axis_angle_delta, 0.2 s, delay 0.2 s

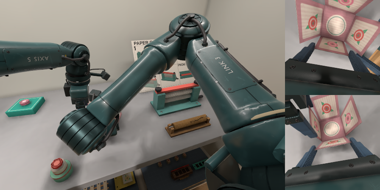R 417 -75 73, 65 -17 -74, -26 -97 -1, 96. L 518 -54 93, 4 12 -99, -97 22 -1, 97. Base. Camera 104 -48 397, 71 -45 -55, -54 -84 0

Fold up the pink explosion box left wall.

right position: 0.0 0.1 0.0; rotation: 0.28 0.07 0.96 1.1; gripper: 8.5
left position: -1.2 -4.6 -2.2; rotation: 0.93 -0.13 -0.34 2.1; gripper: 9.4
base: 0.0 0.0 0.0
